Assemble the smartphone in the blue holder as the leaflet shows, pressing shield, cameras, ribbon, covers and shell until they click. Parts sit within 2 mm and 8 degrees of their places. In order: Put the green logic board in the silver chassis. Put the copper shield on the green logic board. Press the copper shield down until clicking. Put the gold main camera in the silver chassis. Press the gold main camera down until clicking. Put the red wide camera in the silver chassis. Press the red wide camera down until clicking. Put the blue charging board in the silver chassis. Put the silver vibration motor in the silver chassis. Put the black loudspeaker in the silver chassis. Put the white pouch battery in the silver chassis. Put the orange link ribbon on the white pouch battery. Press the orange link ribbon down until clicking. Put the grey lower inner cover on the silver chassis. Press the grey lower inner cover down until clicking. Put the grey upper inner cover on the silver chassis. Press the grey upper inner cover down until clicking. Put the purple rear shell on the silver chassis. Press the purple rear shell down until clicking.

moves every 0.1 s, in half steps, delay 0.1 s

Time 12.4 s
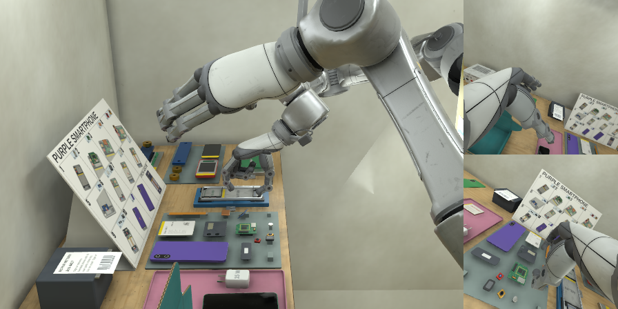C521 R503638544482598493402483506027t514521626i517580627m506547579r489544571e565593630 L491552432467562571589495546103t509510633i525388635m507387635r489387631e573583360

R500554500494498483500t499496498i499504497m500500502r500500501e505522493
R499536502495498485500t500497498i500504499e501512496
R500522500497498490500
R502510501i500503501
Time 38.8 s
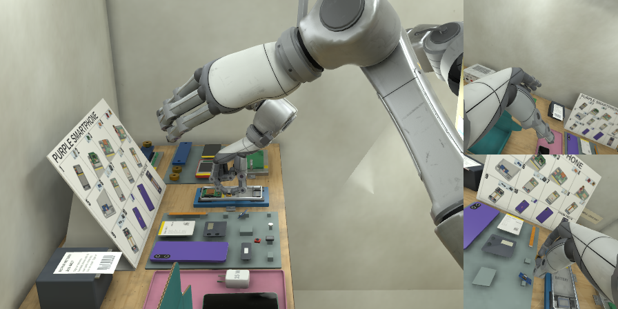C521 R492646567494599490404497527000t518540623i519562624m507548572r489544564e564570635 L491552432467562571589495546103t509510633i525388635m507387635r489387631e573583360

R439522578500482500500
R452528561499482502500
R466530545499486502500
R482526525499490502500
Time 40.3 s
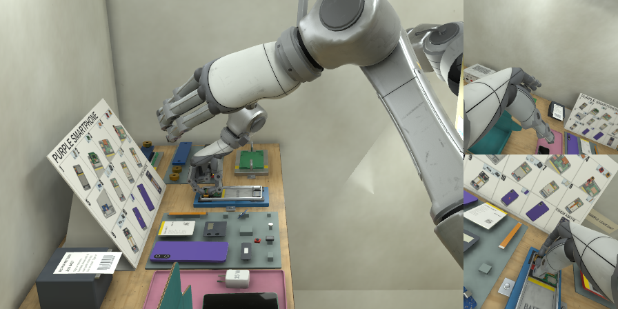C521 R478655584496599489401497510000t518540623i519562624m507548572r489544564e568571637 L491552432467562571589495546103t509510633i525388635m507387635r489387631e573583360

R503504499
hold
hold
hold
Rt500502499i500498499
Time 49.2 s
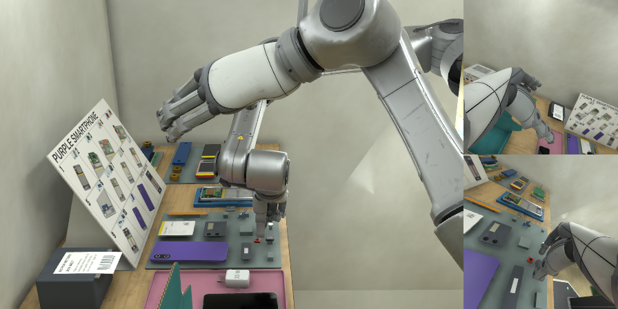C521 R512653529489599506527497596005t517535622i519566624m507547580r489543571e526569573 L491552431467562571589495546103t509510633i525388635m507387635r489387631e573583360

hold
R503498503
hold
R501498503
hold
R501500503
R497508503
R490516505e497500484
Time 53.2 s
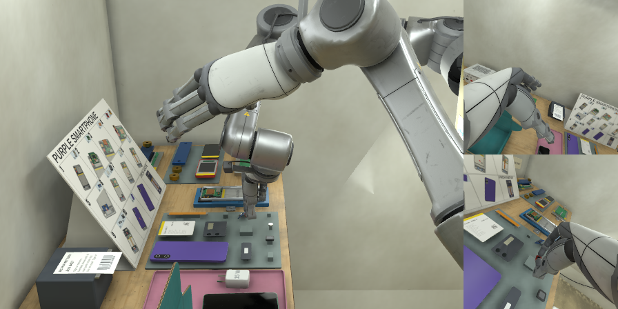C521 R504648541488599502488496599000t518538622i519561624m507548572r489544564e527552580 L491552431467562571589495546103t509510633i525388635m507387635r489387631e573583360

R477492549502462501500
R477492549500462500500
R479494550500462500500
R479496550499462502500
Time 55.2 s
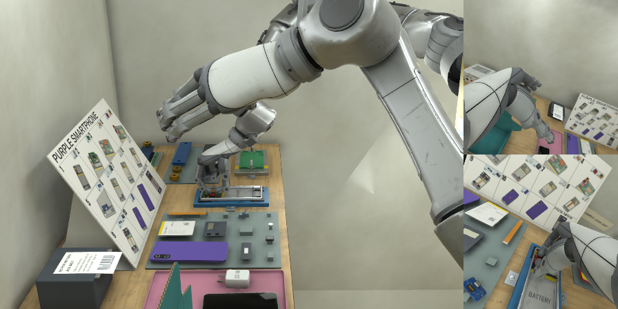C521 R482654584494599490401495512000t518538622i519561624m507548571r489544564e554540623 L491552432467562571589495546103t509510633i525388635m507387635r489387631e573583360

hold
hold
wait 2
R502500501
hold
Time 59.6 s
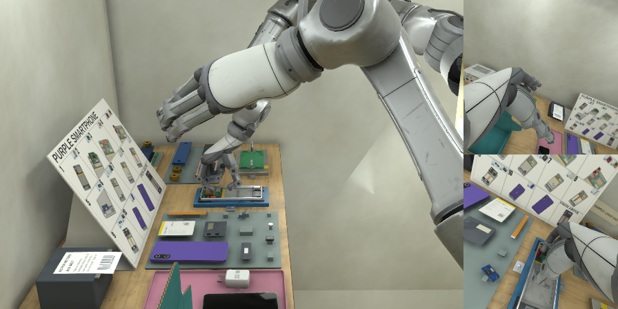C521 R488652581510599487401511511018t516527622i517575624m507547580r489543571e552533619 L491552432467562571589495546103t509510633i525388635m507387635r489387631e573583360

R503512493e496524505
R502510494e495522502
R503508499e498522506
R502506501e500518506
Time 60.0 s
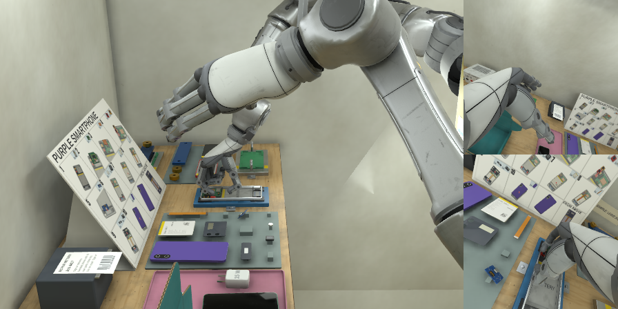C521 R488654580510599487401511511018t516527622i517575624m507547580r489543571e553537621 L491552432467562571589495546103t509510633i525388635m507387635r489387631e573583360

R503506499e500518506
R503504499
hold
R503498503
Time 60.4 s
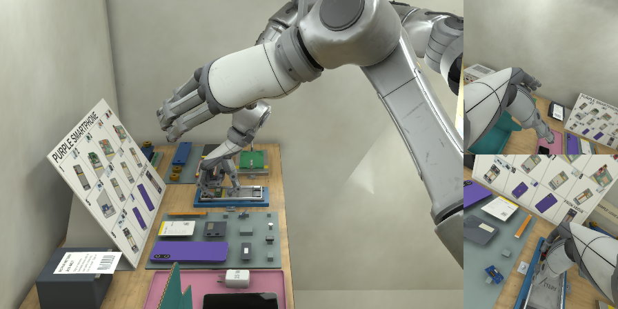C521 R488655580510599487401511511018t516527622i517575624m507547580r489543571e553539623 L491552432467562571589495546103t509510633i525388635m507387635r489387631e573583360

R502498505
R502498505
R502498505
hold
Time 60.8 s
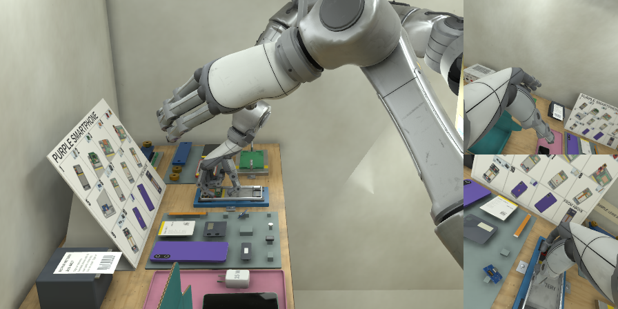C521 R488655580510599487401511511018t516527622i517575624m507547580r489543571e553539623 L491552432467562571589495546103t509510633i525388635m507387635r489387631e573583360

hold
R502496501
R504492501
R504486500
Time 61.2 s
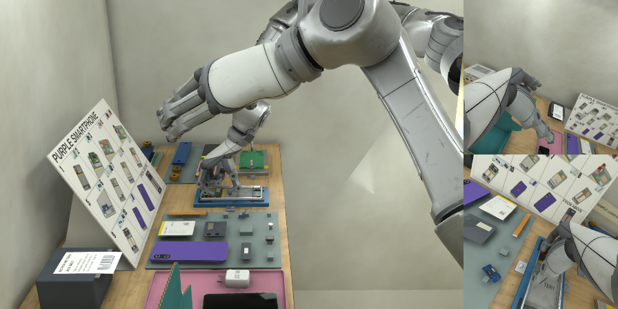C521 R488655581510599487401511511018t516527622i517575624m507547580r489543571e554539623 L491552432467562571589495546103t509510633i525388635m507387635r489387631e573583360

R503482499e506504507
R503482499e509506510
R504486501e507508509
hold
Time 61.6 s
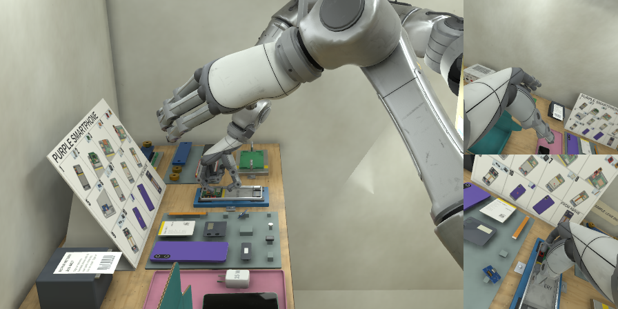C521 R488652581510599487401511511018t516527622i517575624m507547580r489543571e556539625 L491552432467562571589495546103t509510633i525388635m507387635r489387631e573583360

hold
hold
hold
R503498499
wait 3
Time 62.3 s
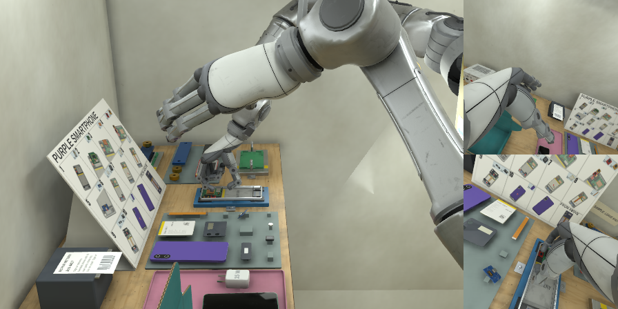C521 R488651581510599487401511511018t516527622i517575624m507547580r489543571e557539626 L491552432467562571589495546103t509510633i525388635m507387635r489387631e573583360

R502506501
R503512503
R502516505
R502516505
R501516503
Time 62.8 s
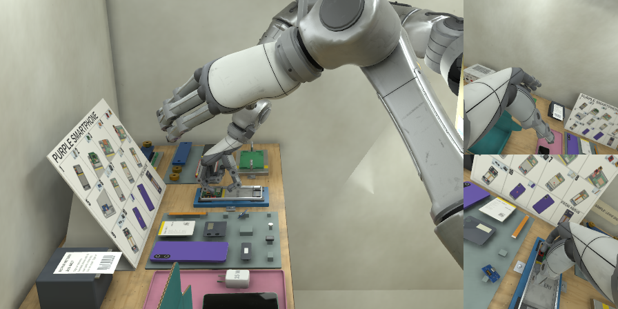C521 R488654582510599487401511511018t516527622i517575624m507547580r489543571e556541626 L491552432467562571589495546103t509510633i525388635m507387635r489387631e573583360

R502516501
R502516501
R502520501
R503526499
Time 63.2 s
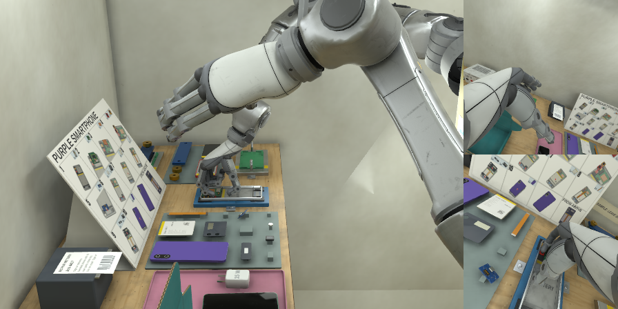C521 R487656582509599487401510511017t516527622i518573622m507547580r489543571e555542625 L491552432467562571589495546103t509510633i525388635m507387635r489387631e573583360

R504528500i499504503
R507526498
Ri498507506
Ri498509507
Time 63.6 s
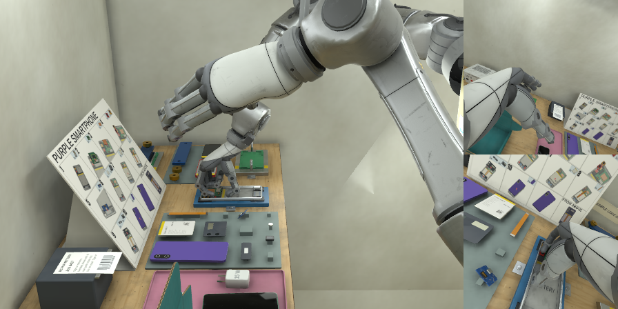C521 R487657582508599487401509511016t516526622i518570619m507547580r489543571e554544625 L491552431467562571589495546103t509510633i525388635m507387635r489387631e573583360

Ri498510507
Ri497511508
R511514500i497513508
R511504500i497514508
R511496500i497514508
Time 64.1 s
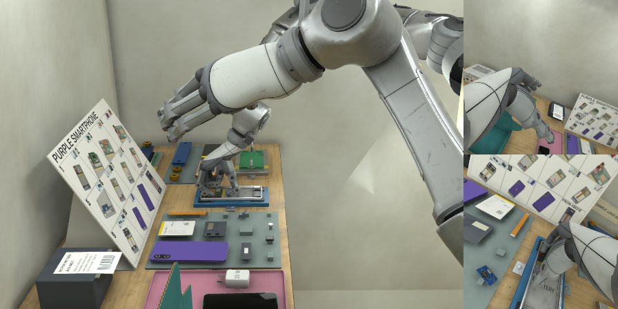C521 R487656582508599487401509511017t516527622i518571622m507547580r489543571e555544625 L491552431467562571589495546103t509510633i525388635m507387635r489387631e572583360

R508490501i497514506
R506486500
R504484501
R504484500i501497498
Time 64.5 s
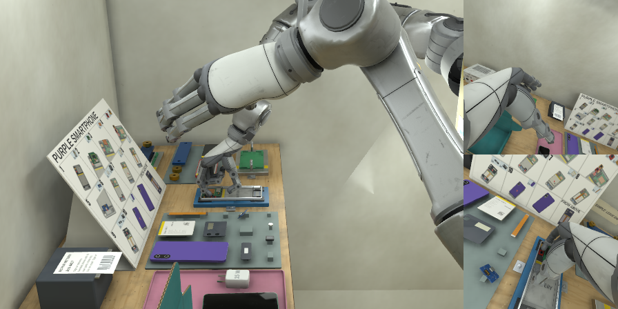C521 R488654582509599487401511511023t516527622i515584628m507547580r489543571e556541626 L491552431467562571589495546103t509510633i525388635m507387635r489387631e573583360

R504484500i502491496
Ri502491496
hold
hold
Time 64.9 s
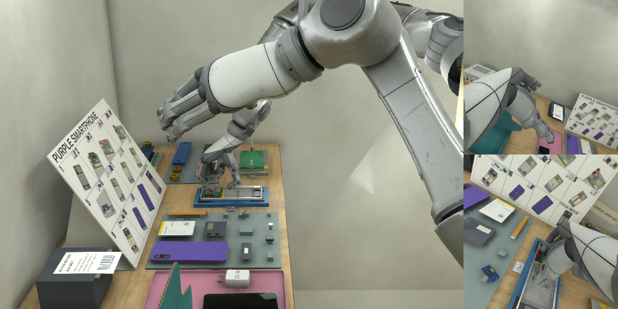C521 R488651582509599487401511511019t516527622i517576624m507547580r489543571e557540626 L491552432467562571589495546103t509510633i525388635m507387635r489387631e573583360

hold
hold
hold
R504496500502504501500t500503500i500496500
R505494498504512500500t501505500i501495500
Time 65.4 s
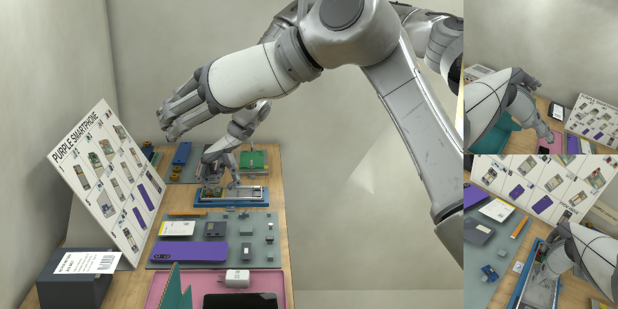C521 R488652582510599487401511511018t516527622i517575624m507547580r489543571e557540627 L491552432467562571589495546103t509510633i525388635m507387635r489387631e573583360

R507490492509522499500i501495500e482492480
R507488486513530499500t501505500i501495500
R509488482515536499500t500502500i500497500
R511492481515538499500t500504499i500496499m500500499r500500499
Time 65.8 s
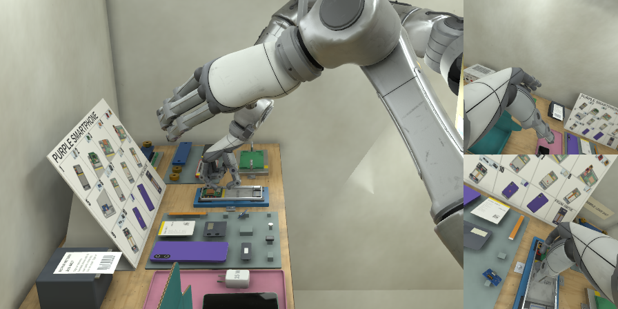C521 R489650581509599491404511525010t517532622i519569624m507547580r489543571e555538624 L491552432467562571589495546103t509510633i525388635m507387635r489387631e573583360

R512494479516538497500t500501500i500498500m499500500r499500500
R512496479517538496500t500501500i500498500r499500500
R511496481517538494500t500504499i500496498m500500498r500500498
R511496481515538493500t500501500i500499500m500500501r501500500
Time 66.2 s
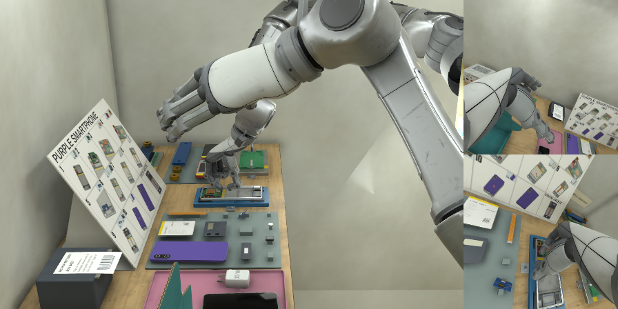C521 R491649577509600499415508552006t517535622i519566624m506547580r489543571e548538616 L491552432467562571589495546103t509510633i525388635m507387635r489387631e573583360

R512496479514538490500t500501500
R511498481514538490500
R511498481514536490500
R511500481512536490500e467514445
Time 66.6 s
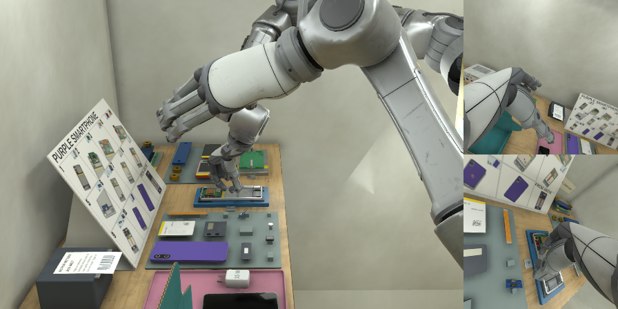C521 R493649574515599506433506574004t517536622i519565624m506547580r490543571e540540606 L491552431467562571589495546103t509510633i525388635m507387635r489387631e573583360

R511500483511536489500
R511500483511538487500
R511500483509538486500
R510502485509536486500
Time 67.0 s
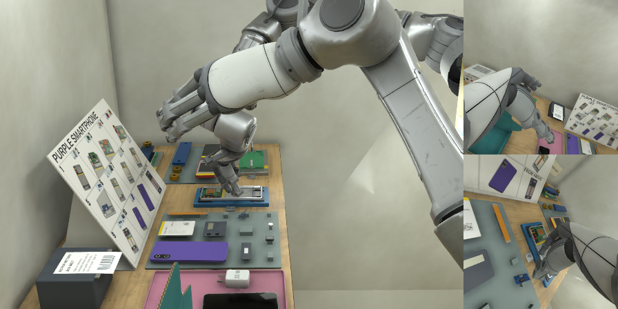C521 R495649570525596509455504589004t517536622i519566624m506547580r490543571e534543596 L491552431467562571589495546103t509510633i525388635m507387635r489387631e573583360

R511502487507536486500
R511504487507538486500
R509502486505538487500
R510504485503536486500
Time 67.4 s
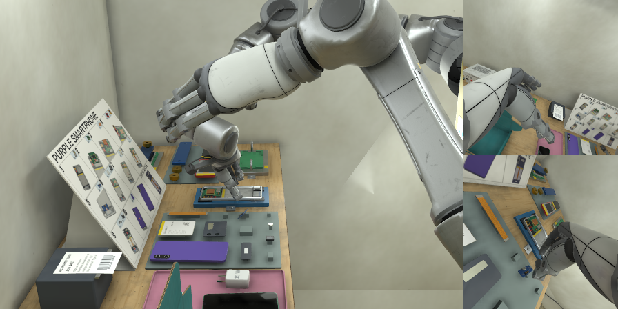C521 R498649566538592505485501599004t517536622i519566624m506547580r490543571e530551588 L491552431467562571589495546103t509510633i525388635m507387635r489387631e573583360

R511506487504536484500
R511506489504538484500
R511508489501538485500
R510510491499536485500
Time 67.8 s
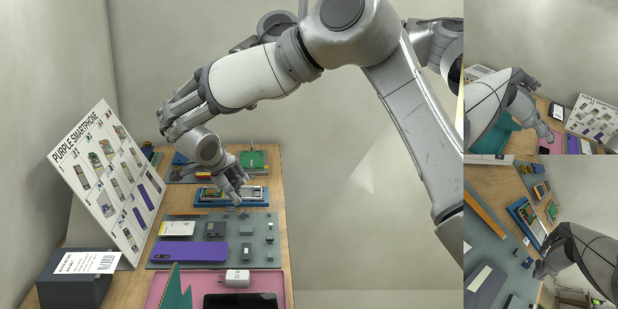C521 R500650563547588497509499600004t517536622i519566624m506547580r490543571e528557585 L491552431467562571589495546103t509510633i525388635m507387635r489387631e573583360

R508510495499534485500
R505508498499530487500
R504506501496522492500
R503504503498512495500
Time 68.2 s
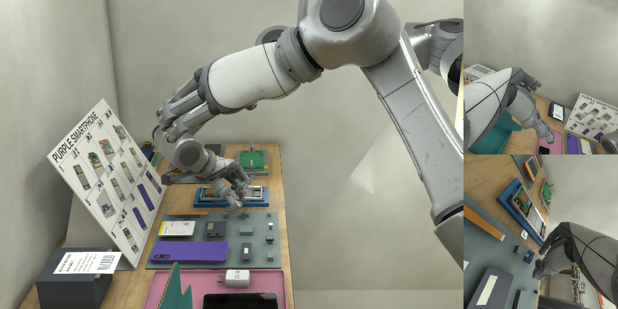C521 R501652560554583484533497594004t517536622i519566624m506547580r490543571e528565583 L491552431467562571589495546103t509510633i525388635m507387635r489387631e573583360

R503500503499506497500
hold
hold
hold
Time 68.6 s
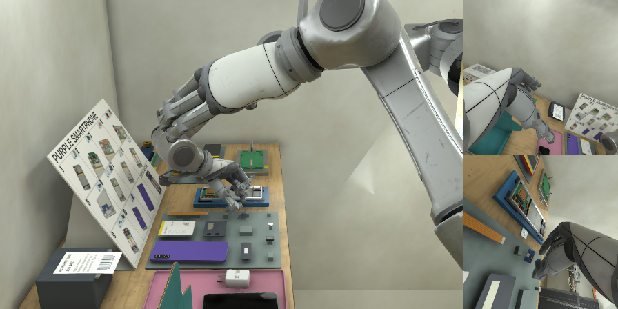C521 R501652560555581480539497592004t517536622i519566624m506547580r490543571e528568583 L491552431467562571589495546103t509510633i525388635m507387635r489387631e573583360

hold
hold
hold
R503500503
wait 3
R496508505
R491516507
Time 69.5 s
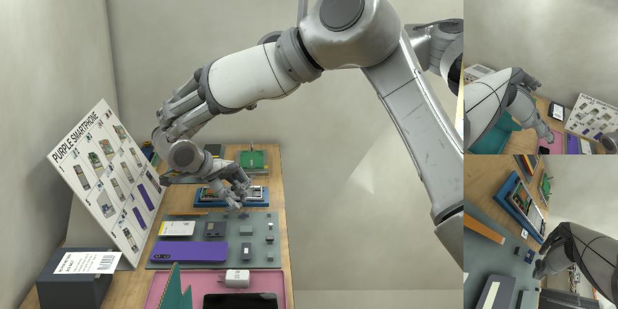C521 R501653561555581480539497592004t517536622i519566624m506547580r490543571e528568583 L491552431467562571589495546103t509510633i525388635m507387635r489387631e573583360

R493526508
R495528507498500499500
R499522502
R502512501
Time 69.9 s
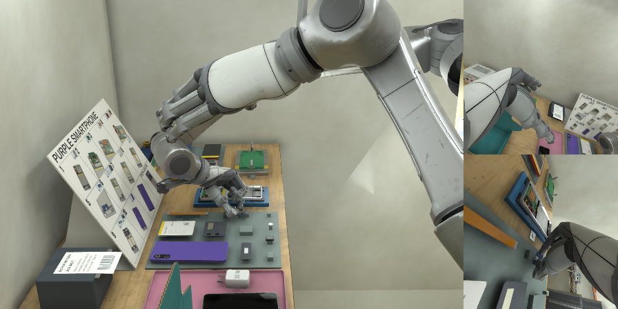C521 R499658562555581479539497592004t517536622i519566624m506547580r490543571e528572581 L491552431467562571589495546103t509510633i525388635m507387635r489387631e573583360

R504504501
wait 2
Rt500501501i500498500
Rt500504501i500495500
Rt501505500
